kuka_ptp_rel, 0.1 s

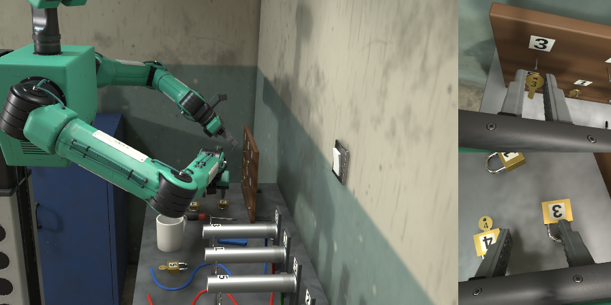R joints 65 14 -92 91 70 -48 -9, 531 145 878, 6 57 -82, 100 -8 2, 54. L joints 68 60 -82 126 -152 73 -102, 601 272 1027, 73 5 -68, 8 -100 0, 21. Torso joints 711. Base. Camera 523 -1419 1622, 3 94 -35, 100 -2 4

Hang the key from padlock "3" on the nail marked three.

R: PTP_REL {A1 -0.06, A2 0.11, A3 -0.01, A4 0.35, A5 -0.25, A6 -0.06, A7 0.30}
L: GRIP(0.0)
